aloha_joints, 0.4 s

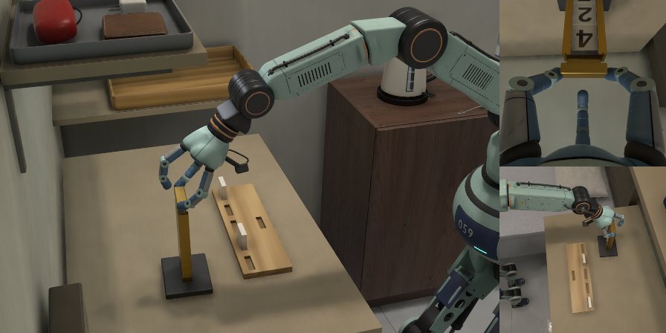R joints 8 42 59 -7 32 -49, 771 -126 1049, 62 -16 -77, 59 75 31, 49, tips 0 -40 147, 36 23 147, -12 7 140. Torso joints 262. Camera 1110 960 1729, -37 -79 -49, -90 43 -1
[0.137, 0.725, 1.026, -0.118, 0.555, -0.850, 0.35, 0.000, -0.040, 0.147, 0.036, 0.023, 0.147, -0.012, 0.007, 0.140, 0.262]

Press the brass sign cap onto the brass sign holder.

[0.135, 0.724, 1.052, -0.135, 0.523, -0.834, 0.23, -0.001, -0.017, 0.140, 0.015, -0.005, 0.136, -0.010, 0.006, 0.139, 0.262]
